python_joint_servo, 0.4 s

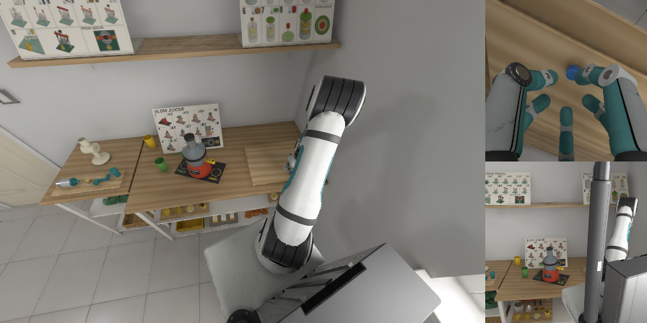R joints 49 36 118 1 11 -92, 399 -388 847, 17 -19 -97, 74 67 0, 44, tips 0 -30 147, 28 -9 147, 17 24 147, -17 24 147, -28 -9 147. Torso joints 707. Base. Camera 9 151 1647, 56 -28 -78, -45 -89 0
arm.servo_j([0.855, 0.627, 2.064, 0.020, 0.189, -1.609])
arm.gripper.move(0.044)
arm.move_thumb(0.000, -0.030, 0.147)
arm.move_index(0.028, -0.009, 0.147)
arm.move_middle(0.017, 0.024, 0.147)
arm.move_ring(-0.017, 0.024, 0.147)
arm.move_little(-0.028, -0.009, 0.147)
torso.move(0.707)
base.move(0.000, 0.000, 0.000)

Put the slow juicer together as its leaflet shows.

arm.servo_j([0.850, 0.662, 2.057, -0.019, 0.159, -1.576])
arm.gripper.move(0.034)
arm.move_thumb(0.000, -0.025, 0.147)
arm.move_index(0.023, -0.008, 0.147)
arm.move_middle(0.014, 0.019, 0.147)
arm.move_ring(-0.014, 0.019, 0.147)
arm.move_little(-0.024, -0.007, 0.147)
